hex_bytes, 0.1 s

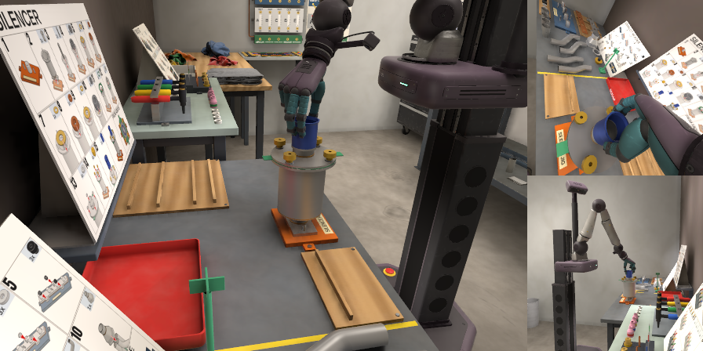R 90 233 735, -1 100 0, -55 0 -83, 43, tips 13 16 124, 24 74 125, 7 74 124, -10 43 56, -22 42 51. Base. Camera 469, 1 42 91, 100 -2 0

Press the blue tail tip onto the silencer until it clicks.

7F38087CF800800800B3E800800800800800800800800800800800800800800800800800800
